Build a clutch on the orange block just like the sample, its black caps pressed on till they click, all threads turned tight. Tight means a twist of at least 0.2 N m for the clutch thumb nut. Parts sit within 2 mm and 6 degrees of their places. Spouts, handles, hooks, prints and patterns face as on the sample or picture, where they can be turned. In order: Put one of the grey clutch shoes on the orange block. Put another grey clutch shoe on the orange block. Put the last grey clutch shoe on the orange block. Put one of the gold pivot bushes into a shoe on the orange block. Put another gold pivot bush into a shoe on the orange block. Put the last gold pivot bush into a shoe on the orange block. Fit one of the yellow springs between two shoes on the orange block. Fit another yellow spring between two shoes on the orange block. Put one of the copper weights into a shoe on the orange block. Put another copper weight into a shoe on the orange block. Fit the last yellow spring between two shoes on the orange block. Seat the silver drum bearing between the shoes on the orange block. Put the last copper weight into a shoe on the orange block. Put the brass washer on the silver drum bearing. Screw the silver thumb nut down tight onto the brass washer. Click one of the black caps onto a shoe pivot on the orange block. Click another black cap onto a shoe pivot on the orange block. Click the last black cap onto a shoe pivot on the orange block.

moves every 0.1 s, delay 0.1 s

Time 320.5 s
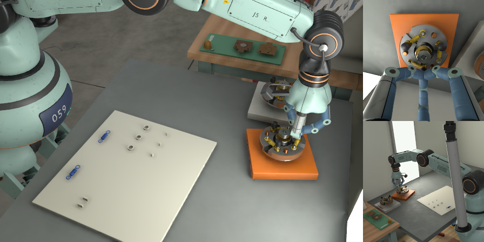C542 R572661420502600499551500586000t500495630i505505630m493504630e489583442

hold
hold
R500519500
R500510500
R500505500
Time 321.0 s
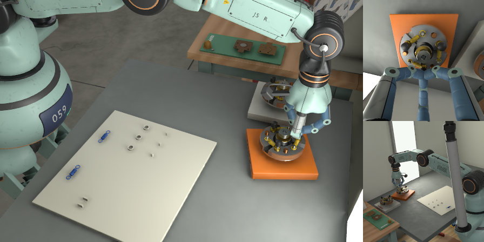C542 R572661420501600499551500586000t500495630i505505631m494504631e489582441

R500501500
R500500500
hold
Ri481487481
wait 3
R500502501
hold
hold
Rt500513490i483488483m518490483
R500501500t500503495i493494492m508495492
Rt500492500i505501499m497502499
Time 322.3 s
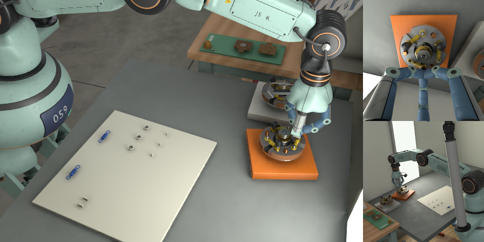C542 R572661420500600499551500586000t500495631i504504632m494503632e489582442

Rt500489502i510504501m492505501
R500502500t500491502
R500504500
R500505500
R500506500
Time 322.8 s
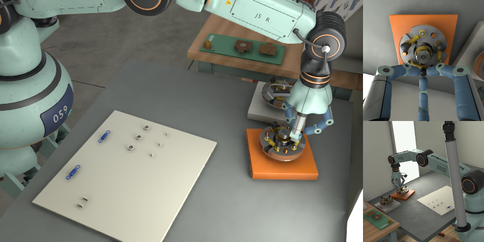C542 R572662420500600499551500586016t500484633i514508633m486508633e489583442

hold
R500503501
hold
R500501500
hold
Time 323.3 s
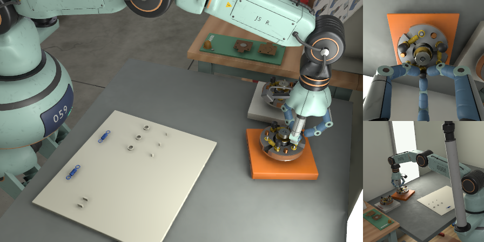C542 R572664420500600499551500586017t500484633i514508633m486508633e489583442

hold
hold
hold
R500499500
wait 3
Rt500505500i496497500m505497500
hold
Rt500505500i495497500
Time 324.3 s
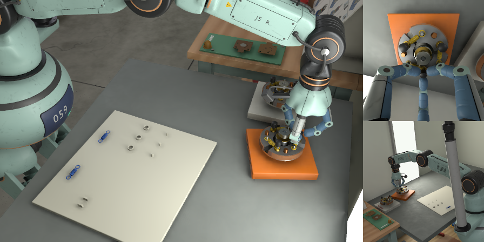C542 R572663420500600499551500586011t500487633i512507633m488507633e489583442

Rt500500499i499500499m501499499
Rt500502498i496498497m504497497
Rt500505496i494496495m507496494
Rt500507496i492495494m509495493
hold
hold
Rt500504498i495497497m506496497
hold
hold
R500499500t500504497
hold
R500499500
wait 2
Rt500502499i497499498m503498498
